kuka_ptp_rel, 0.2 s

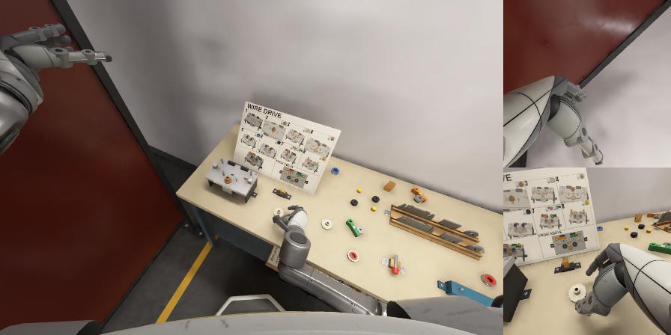R joints -3 26 -55 105 -40 -72 142, 473 -150 46, 54 35 -76, 52 -85 -2, 35, tips 13 15 134, 16 86 136, 7 47 80, -11 44 71. L joints 24 72 12 144 -147 76 -41, 551 291 635, 83 -56 -10, -56 -82 -7, 104, tips 9 10 133, 25 -112 135, 6 -113 135, -11 -113 131. Torso joints 889. Base. Camera 129 -3 781, 62 -3 -78, -5 -100 0

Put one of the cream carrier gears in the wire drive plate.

R: PTP_REL {A1 0.73, A2 -1.01, A3 -0.01, A4 -2.43, A5 -0.19, A6 0.96, A7 0.74}
R: GRIP(29.5)
R: SET_thumb({thumb_x 0.7, thumb_y 4.4, thumb_z 0.0})
R: SET_index({index_x 0.0, index_y -5.2, index_z 0.0})
L: PTP_REL {A1 -0.03, A2 -0.01, A3 -0.02, A4 -0.07, A5 -0.01, A6 -0.07, A7 -0.03}
